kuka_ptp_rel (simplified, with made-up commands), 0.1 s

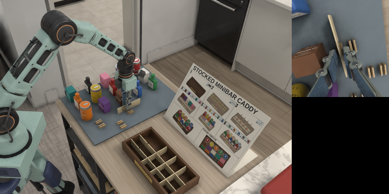R joints -38 42 5 94 -4 44 7, 427 356 930, 0 0 -100, 61 -79 0, 16. Torso joints 418. Base. Camera 541 -671 1909, -1 74 -67, 100 4 2

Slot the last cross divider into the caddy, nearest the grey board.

GRIP(0.0)
